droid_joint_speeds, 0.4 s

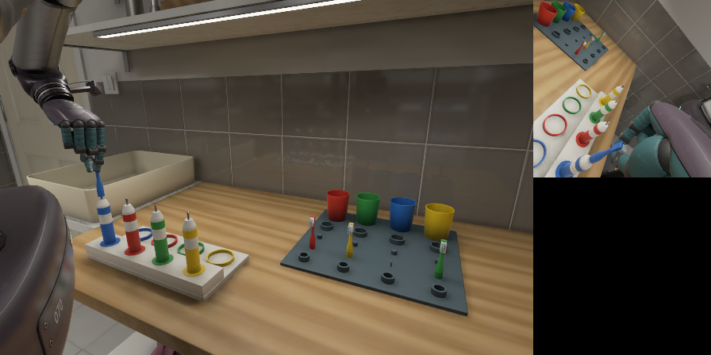R joints -60 57 44 74 134 -108 -16, 179 437 206, -2 -16 -99, 54 -83 12, 0, tips 15 39 123, 16 57 126, 6 45 62, -10 43 56, -22 42 50. Torso joints 763. Base. Camera 196 -241 351, 46 84 -29, 87 -49 -3

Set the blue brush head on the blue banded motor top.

[0.00, 0.00, 0.00, 0.01, 0.00, 0.00, 0.00, 0.79, -0.001, -0.050, 0.001, -0.003, 0.052, -0.002, 0.000, -0.007, 0.010, 0.000, -0.005, 0.015, -0.002, 0.000, 0.003, 0.000, 0.000, 0.000, 0.000]
